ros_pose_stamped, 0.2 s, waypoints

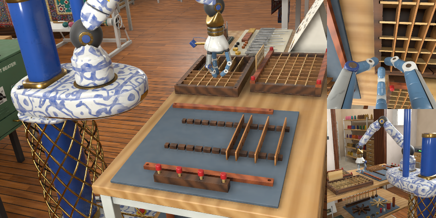R 438 257 91, 1 -3 -100, 47 88 -3, 16, tips 0 -16 147, 14 8 147, -14 8 146. Base. Camera 871 -1140 671, -39 81 -44, 92 38 -12
pose: {position: {x: 0.4382, y: 0.2572, z: 0.0914}, orientation: {x: 0.240, y: 0.971, z: -0.016, w: 0.007}}
gripper: {position: 0.0158}
thumb: {thumb_x: 0.0000, thumb_y: -0.0161, thumb_z: 0.1465}
index: {index_x: 0.0137, index_y: 0.0078, index_z: 0.1467}
middle: {middle_x: -0.0139, middle_y: 0.0077, middle_z: 0.1464}
base: {forward: 0.0000, left: 0.0000, turn_left: 0.000}

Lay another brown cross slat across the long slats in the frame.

pose: {position: {x: 0.4605, y: 0.2099, z: 0.0911}, orientation: {x: 0.320, y: 0.947, z: -0.014, w: 0.009}}
gripper: {position: 0.0164}
index: {index_x: 0.0132, index_y: 0.0081, index_z: 0.1467}
middle: {middle_x: -0.0137, middle_y: 0.0074, middle_z: 0.1461}
